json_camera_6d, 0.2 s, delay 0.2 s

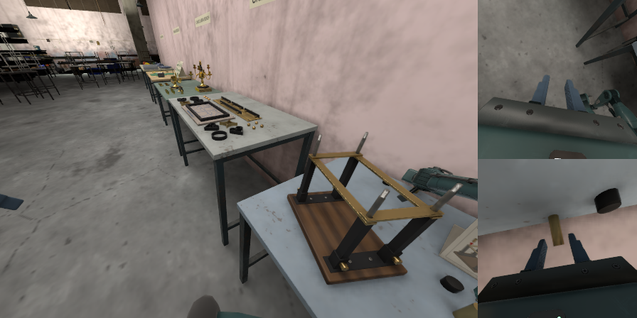R 736 99 650, 69 16 71, -58 -46 67, 43. L -458 84 313, 7 51 85, 99 9 -13, 31. Base. Head -10 34. Camera 503, 0 -83 -56
{"right": {"position": [0.736, 0.099, 0.650], "rotation": [-0.432, 0.875, 0.219, -0.585, -0.456, 0.671], "gripper": 0.043}, "left": {"position": [-0.458, 0.084, 0.313], "rotation": [0.149, -0.852, 0.501, 0.987, 0.093, -0.135], "gripper": 0.031}, "base": [0.000, 0.000, 0.000], "head": [-0.175, 0.594]}

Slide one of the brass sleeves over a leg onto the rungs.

{"right": {"position": [0.747, 0.101, 0.664], "rotation": [-0.431, 0.875, 0.219, -0.585, -0.456, 0.671], "gripper": 0.043}, "left": {"position": [-0.458, 0.084, 0.314], "rotation": [0.149, -0.852, 0.501, 0.987, 0.093, -0.135], "gripper": 0.031}, "base": [0.000, 0.000, 0.000], "head": [-0.173, 0.595]}
